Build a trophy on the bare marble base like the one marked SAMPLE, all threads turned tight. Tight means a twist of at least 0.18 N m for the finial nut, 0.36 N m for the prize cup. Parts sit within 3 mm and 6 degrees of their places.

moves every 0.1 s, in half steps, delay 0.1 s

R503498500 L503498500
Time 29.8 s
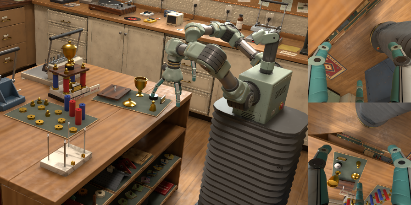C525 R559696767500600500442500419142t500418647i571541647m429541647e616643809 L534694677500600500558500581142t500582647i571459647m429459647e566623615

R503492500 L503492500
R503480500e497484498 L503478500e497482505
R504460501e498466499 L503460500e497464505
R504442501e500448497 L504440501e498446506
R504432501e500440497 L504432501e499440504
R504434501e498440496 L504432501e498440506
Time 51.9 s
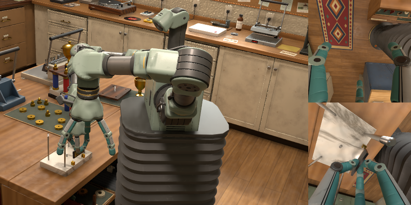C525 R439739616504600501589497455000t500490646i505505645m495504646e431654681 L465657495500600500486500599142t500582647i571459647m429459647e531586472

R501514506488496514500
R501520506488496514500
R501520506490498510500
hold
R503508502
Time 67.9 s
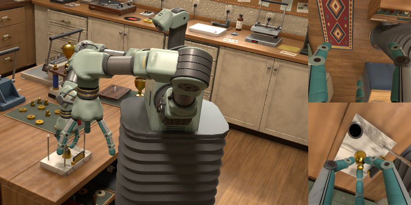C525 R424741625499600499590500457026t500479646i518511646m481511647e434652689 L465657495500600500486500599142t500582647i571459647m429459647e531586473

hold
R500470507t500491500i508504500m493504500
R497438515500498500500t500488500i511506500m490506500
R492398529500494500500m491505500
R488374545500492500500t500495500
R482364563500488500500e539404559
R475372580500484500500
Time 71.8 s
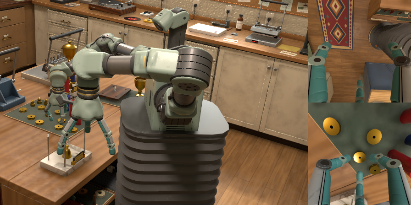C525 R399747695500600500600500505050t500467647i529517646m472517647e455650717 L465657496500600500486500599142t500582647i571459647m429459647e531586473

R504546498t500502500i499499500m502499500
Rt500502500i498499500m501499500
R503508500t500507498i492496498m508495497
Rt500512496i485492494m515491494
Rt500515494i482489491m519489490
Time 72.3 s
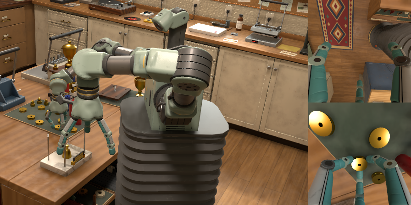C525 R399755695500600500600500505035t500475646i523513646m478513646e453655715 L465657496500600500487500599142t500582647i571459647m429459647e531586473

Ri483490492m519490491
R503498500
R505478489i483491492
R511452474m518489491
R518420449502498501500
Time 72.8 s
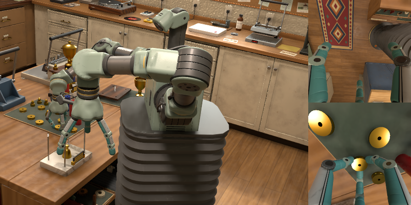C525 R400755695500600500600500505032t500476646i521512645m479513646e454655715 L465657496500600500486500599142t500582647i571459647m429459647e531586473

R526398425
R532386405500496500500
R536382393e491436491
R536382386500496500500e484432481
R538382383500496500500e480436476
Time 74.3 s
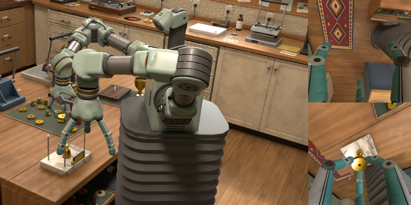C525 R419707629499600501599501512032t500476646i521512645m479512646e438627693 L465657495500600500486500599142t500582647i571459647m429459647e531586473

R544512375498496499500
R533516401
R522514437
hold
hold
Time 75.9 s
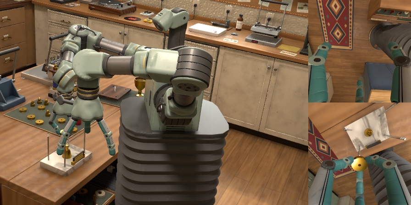C525 R426710604500600500599500515032t500476646i521512645m479512646e429630671 L465657495500600500486500599142t500582647i571459647m429459647e531586473

R500536503
R500532503
R502526504
R503518502
hold
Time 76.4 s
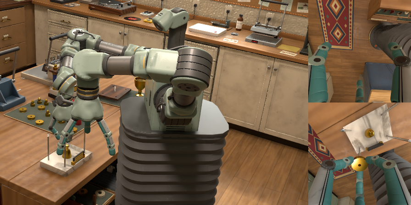C525 R426717604500600500599500515032t500476646i521512645m479512646e428634671 L465657495500600500486500599142t500582647i571459647m429459647e531586473

hold
hold
hold
R500518503
R500542503
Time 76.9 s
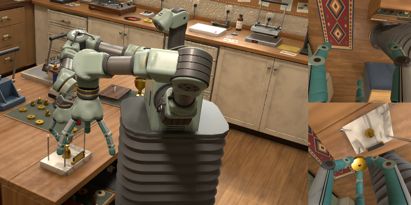C525 R426719604500600500599500515032t500476646i521512645m479512646e428635670 L465657495500600500486500599142t500582647i571459647m429459647e531586473

R500572503
R502592504
R500594503
R502586504t500510496i488493495m514493494
R503568502t500503499i496498499m505497499
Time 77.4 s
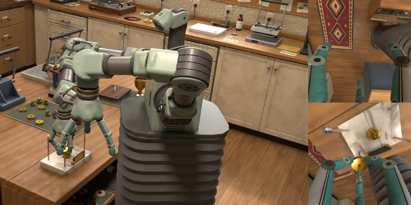C525 R426733604500600500599500515032t500476646i521512645m479512646e427644669 L465657495500600500486500599142t500582647i571459647m429459647e531586473

R503552502t500499500i501500500m499500500e499536487
R503532502t500498500i502501500m498501500e499516492
Rt500497500i502502500m498501500e499508494
Rt500496500i503502500m497502500
Rt500493500i506503500m495503500
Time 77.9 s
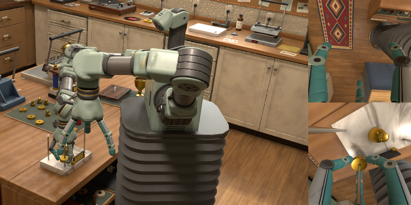C525 R426742604500600500599500515038t500473646i523514646m476513646e427651667 L465657495500600500487500599142t500582647i571459647m429459647e531586473

Ri506503500m495503500
hold
R500494503
R499470504t500499501m499501500
R500440507
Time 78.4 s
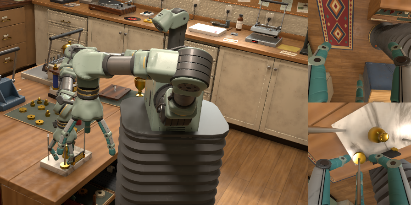C525 R426742604500600500599500515051t500466646i529517646m471517647e427651667 L465657495500600500487500599142t500582647i571459647m429459647e531586473

R501400513
R501372520i500500501
R501356530500502500500
R499358543500504500500
R497384567500506500500
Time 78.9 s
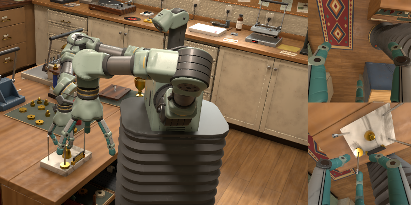C525 R426722607500600500599500514052t500466647i530517647m470517647e428639672 L465657495500600500486500599142t500582647i571459647m429459647e531586473

R494416591500508500500
R493452622500512500500e554464611
R490478647500514500500
R488494663500516500500
R488506670501516498500
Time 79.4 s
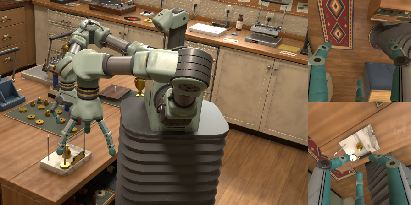C525 R424708627499600500600501507052t500466647i530517647m470517647e437628691 L465657495500600500487500599142t500582647i571459647m429459647e531586473

R488520670501518498500
R487536667500516500500
R487560657500516500500
R487582647502514501500e570548574
R489600637502514501500e562556561
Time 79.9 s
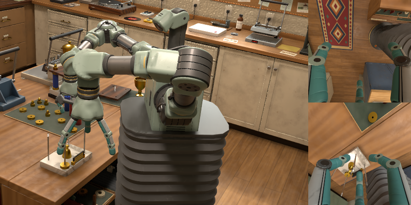C525 R421715659500600499600500496052t500466647i530517647m470517647e455633715 L465657496500600500486500599142t500582647i571459647m429459647e531586473

R490608632502514501500e556564552
R491610628502512501500
R491606621502512501500
R495594601502510501500
R495578580
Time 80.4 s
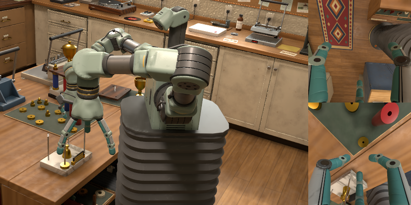C525 R419736684500600500599500488052t500466647i530517647m470517647e466644725 L465657496500600500486500599142t500582647i571459647m429459647e531585472

R497548549
R499524526
R501508508500502500500
hold
R503498500
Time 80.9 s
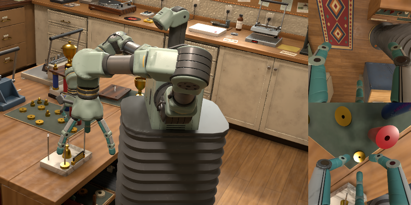C525 R418744692500600500599500486052t500466647i530517647m470517647e468648727 L465657496500600500486500599142t500582647i571459647m429459647e531585472

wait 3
R501496498
R502496497
hold
R502496497
hold
hold
R501522498
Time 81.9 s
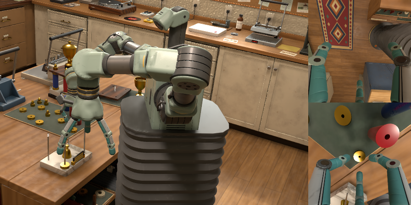C525 R418744692500600500599500485052t500466647i530517647m470517647e468648727 L465657496500600500486500599142t500582647i571459647m429459647e531585472

R502546497t500505500i496497500m504498500
R502566497t500512500i490494500m510494500
R502566497t500505499i494497498m506497499
R502546497t500503500i497499500m502499500
R503524500t500502500i498499500m501499500
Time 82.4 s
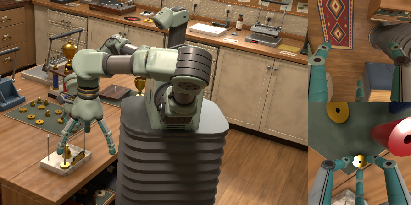C525 R418753691500600500599500485036t500474647i522513646m477513646e465652725 L465657496500600500486500599142t500582647i571459647m429459647e531585472

Rt500508498i492495498m508495498
Rt500508497i490494496m510495496
Rt500509497i490494496m510494496
Rt500509497i489493496m510494496
R501498498t500510496i488493495m511493495
R501478488t500511496i487492494m512492495
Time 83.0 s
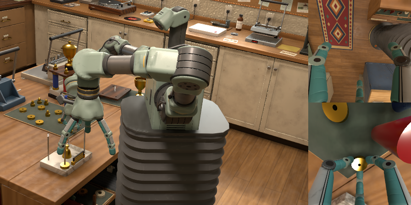C525 R418755691500600500599500485033t500476646i521513646m479513646e464654724 L465657496500600500486500599142t500582647i571459647m429459647e531585472

R498452474i486492494m513491494
R495418452t500512495i485491493m514491493
R492394431t500513495i484490493m515490493
R492378411t500514494i484490492m516490492e471450482
R490372400t500515493i483489491m517490491e460444470
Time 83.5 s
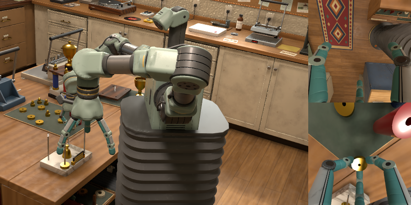C525 R417746686500600500599500485032t500476646i520512646m479512646e464650724 L465657496500600500486500599142t500582647i571459647m429459647e531585472

R487372393t500516493i482489491m518489491
R488372392
R488374389
R488380384
R485398375
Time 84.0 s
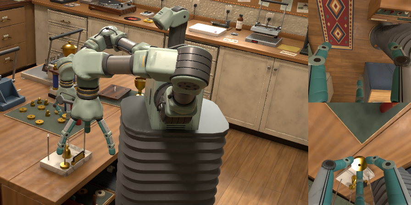C525 R414722666500600500599500485032t500476646i520513646m479513646e456639718 L465657496500600500486500599142t500582647i571459647m429459647e531585472

R483420364
R483448351e416468387
R480470344e415480374
R481490342e420492368
R482502348
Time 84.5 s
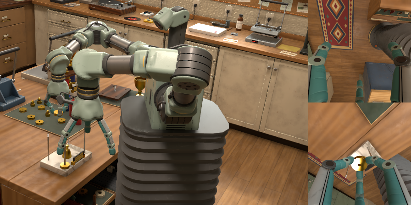C525 R411707639500600500599500485032t500476646i520513646m479513646e442631700 L465657496500600500486500599142t500582647i571459647m429459647e531585472

R486512370i483488491
R489516397
R494514435
hold
hold
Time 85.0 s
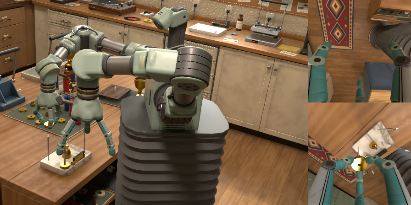C525 R407709615500600500599500485032t500476646i520512646m479513646e431633679 L465657495500600500486500599142t500582647i571459647m429459647e531585472

hold
hold
hold
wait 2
R502498504
R501498506
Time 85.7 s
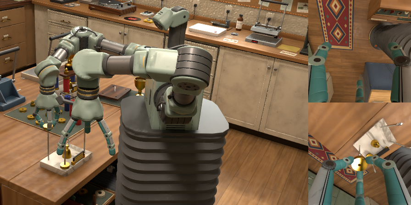C525 R407710613500600500599500485032t500476646i520512646m479513646e430633678 L465657495500600500486500599142t500582647i571459647m429459647e531585472

hold
hold
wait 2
R503512502
R503528502
R502536504
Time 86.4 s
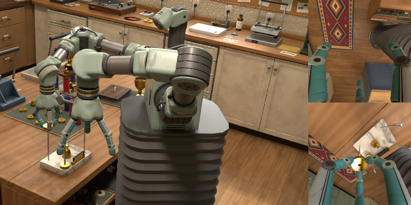C525 R407710614500600500599500485032t500476646i520512646m479513646e430633678 L465657495500600500486500599142t500582647i571459647m429459647e531585472

R502536504
R500532503t500515494i483487491m517488492
R502528501
hold
hold
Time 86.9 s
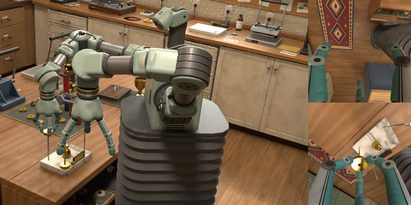C525 R407717614500600500599500485032t500476646i521512646m479512646e430638678 L465657495500600500486500599142t500582647i571459647m429459647e531585472

R503502502
hold
hold
hold
R502518501
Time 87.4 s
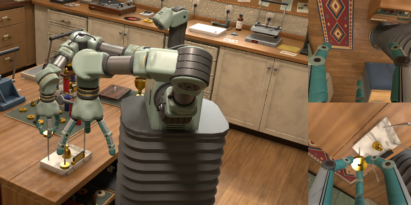C525 R407719614500600500599500485032t500476646i521512646m479512646e430639678 L465657495500600500486500599142t500582647i571459647m429459647e531585472

R502542501
R502572501
R500588503
R502592504
R502584504t500512495i486491493m512490494
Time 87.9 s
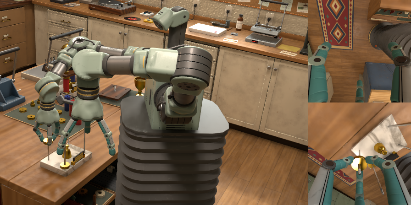C525 R407729614500600500599500485032t500476646i521512646m479512646e429645676 L465657495500600500486500599142t500582647i571459647m429459647e531585472

R503568502t500504498i495497498m504497498
R502552501t500499500i501500500m500501500
R502532501t500498500i502501500m499501500
Rt500497500i503501500m498502500
Rt500496500i503502500m497502500
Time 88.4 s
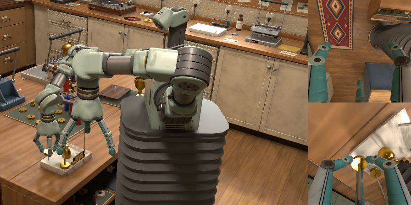C525 R407741614500600500599500485037t500473647i523513646m477513646e429654675 L465657495500600500486500599142t500582647i571459647m429459647e531585472

Rt500493500i507504500m493504500
Rm494503500
hold
R503494502
R502472504
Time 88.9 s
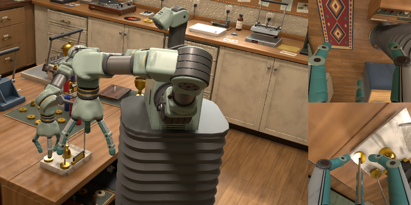C525 R407742614500600500599500485052t500466647i529517646m471517646e429654675 L465657495500600500486500599142t500582647i571459647m429459647e531585472

R501442506
R501402508
R501374513
R501358523
R500358534
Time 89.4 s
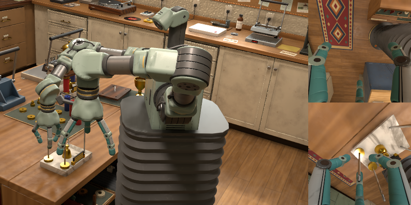C525 R407728615500600500599500485052t500466647i530517646m470517646e429647677 L465657495500600500486500599142t500582647i571459647m429459647e531585472

R499384553
R497418574e530440558
R495464601e538470575
R491502624
R490530642
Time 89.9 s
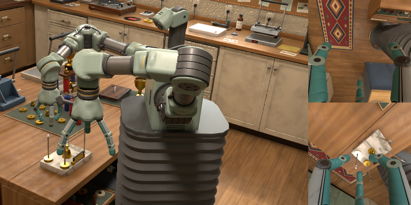C525 R406710627500600500599500485052t500466647i530517646m470517646e434633688 L465657495500600500486500599142t500582647i571459647m429459647e531585472

R489548654
R489556658
R489558658
R489558658
R490560657
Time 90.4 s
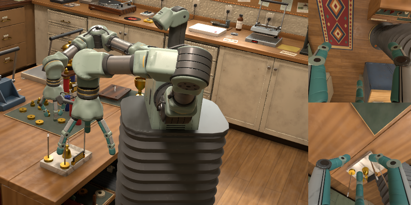C525 R403720656500600499599500485052t500466647i530517646m470517646e445637706 L465657496500600500486500599142t500582647i571459647m429459647e531585472

R492560658
R489560658
R489558658
R490558657e534526531
R491560652
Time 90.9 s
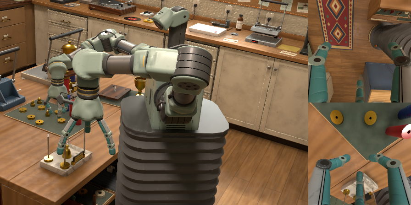C525 R401732687500600499599500485052t500466647i530517646m470517646e457644718 L465657496500600500486500599142t500582647i571459647m429459647e531585472

R491560645
R493554622
R494544596
R497528559
R498514530
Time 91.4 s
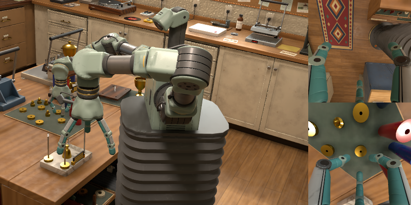C525 R399743711500600499599500485052t500466647i530517646m470517646e461650722 L465657496500600500487500599142t500582647i571459647m429459647e531585472

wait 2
R503496500
hold
R503500500
R502522497
R503546495t500504500i497498500m503498500
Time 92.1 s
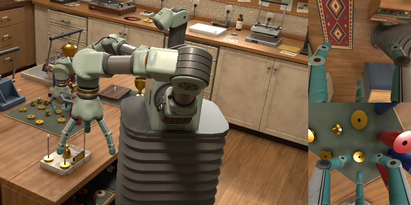C525 R399744714500600500599500485052t500466647i530517646m470517646e461651722 L465657496500600500486500599142t500582647i571459647m429459647e531585472

R503562495t500512500i490494500m510494500
R502564497t500504499i495498499m505497499
R502546497t500502500i498499500m502499500
Rt500504500i496498500m504498500
Rt500507498i493496498m507496498
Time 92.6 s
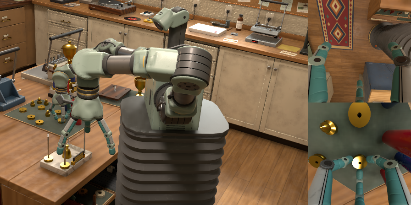C525 R399754713500600500599500485039t500472646i524514646m476513646e458657719 L465657496500600500486500599142t500582647i571459647m429459647e531585472

Rt500511496i486492494m514492494
Rt500515494i482490491m518490491
R503500500t500514494
R504496498
R510476490500498500500m516490492
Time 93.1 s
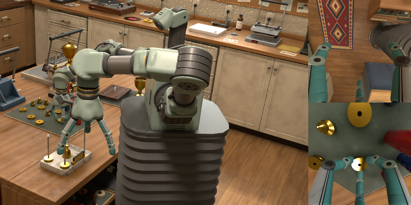C525 R399755713500600500599500485032t500476646i521513645m479513646e458657718 L465657496500600500486500599142t500582647i571459647m429459647e531585472

R515452479i484490492
R523418460502496501500
R533396443500494500500
R544382423500492500500
R552380412500490500500
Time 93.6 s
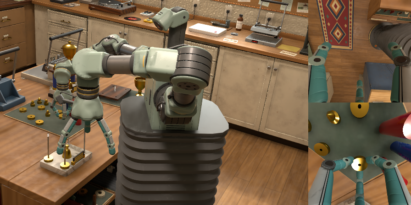C525 R402744707499600500599501487032t500476646i521513645m479513646e462652722 L465657496500600500486500599142t500582647i571459647m429459647e531585472

R557382401500490500500e526444518
R560386398500488500500
R562386394500488500500
R563390393500488500500
R567398388500488497500
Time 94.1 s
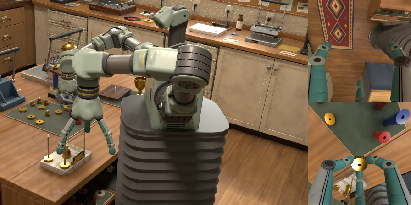C525 R413722688499600500600501495032t500476646i521513645m479513646e468641727 L465657496500600500486500599142t500582647i571459647m429459647e530584472

R568410382500488497500
R573434373500486497500e462464471
R576456368500484500500
R579476360500484500500
R582490359500484500500
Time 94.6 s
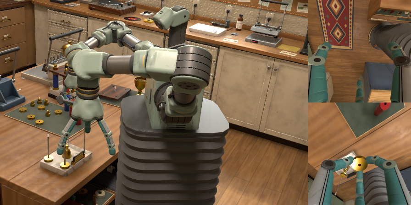C525 R426708664499600500600501504032t500476646i521513645m479513646e464634723 L465657496500600500486500599142t500582647i571459647m429459647e530585472

R579500363498486499500
R576508370498486499500
R565514390498488499500e420502412
R552516412498490499500
R535512444
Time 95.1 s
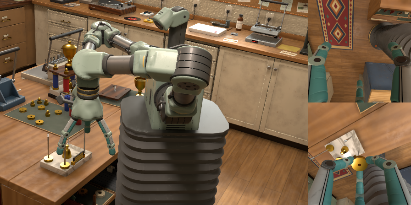C525 R439709639499600501599501513032t500476646i521513645m479513646e448633708 L465657495500600500486500599142t500582647i571459647m429459647e531585472

hold
hold
Ri484489492m516489492
hold
hold
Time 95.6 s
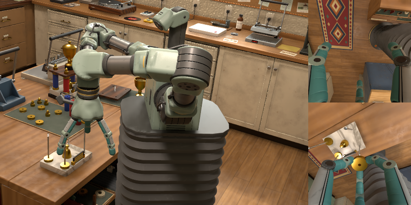C525 R442710634500600500599500515032t500476646i521512645m479512646e442633702 L465657496500600500486500599142t500582647i571459647m429459647e531585472

R499514502
R498528503
R498536503
R498536503
R500532503
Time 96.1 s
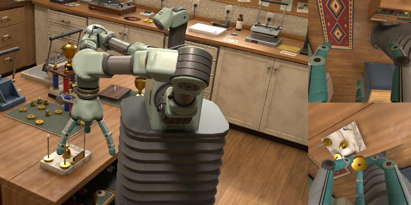C525 R442714634500600500599500515032t500476646i521512645m479512646e442636702 L465657495500600500486500599142t500582647i571459647m429459647e531585472

R500528503
R503518502
R502510501
hold
hold
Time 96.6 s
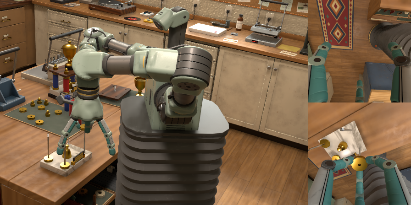C525 R442719634500600500599500515032t500476646i521512645m479512646e441639701 L465657495500600500486500599142t500582647i571459647m429459647e531585472

hold
hold
R502518501
R502542501
R502572501
R502590501
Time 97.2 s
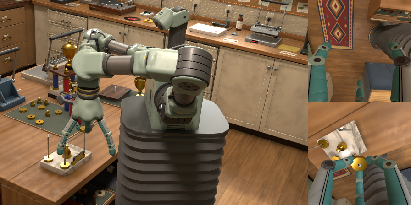C525 R442722634500600500599500515032t500476646i521512645m479512645e441641701 L465657495500600500486500599142t500582647i571459647m429459647e531585472

R502592501
R502584501t500510496i488492494m512491494e493552485
R502568501t500503499i496497499m504497499
R502552501t500499500i501500500m499500500
R502532501t500498500i502501500m498501500
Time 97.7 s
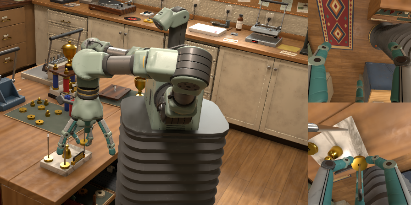C525 R442739634500600500599500515034t500475646i522513646m479513646e440652699 L465657496500600500486500599142t500582647i571459647m429459647e531585472

Rt500497500i502501500m498501500
Rt500496500i503502500m497502500
R502500501t500493500i506503500m494503500
hold
hold
